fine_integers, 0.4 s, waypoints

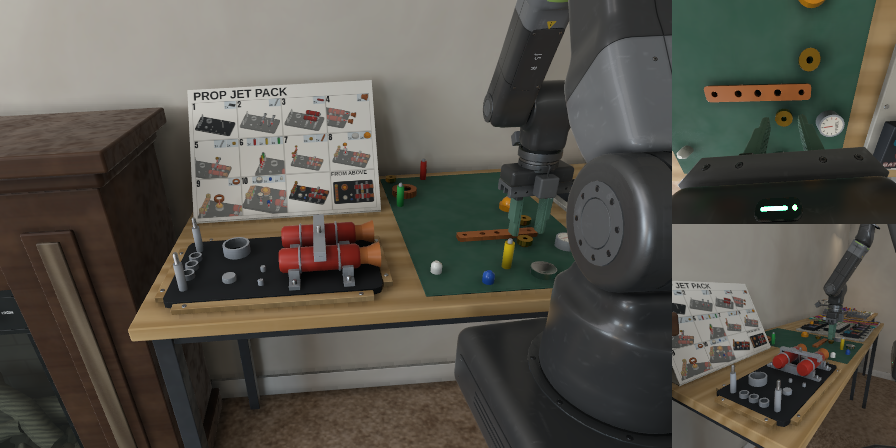R 436 -112 841, 0 0 -100, -1 -100 0, 40. Camera -235 312 1229, 89 -9 -45, -13 -99 -4
43579,-11250,84130,31399,-110,45,3965

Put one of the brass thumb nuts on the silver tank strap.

43540,-11267,81859,31402,-115,23,3965
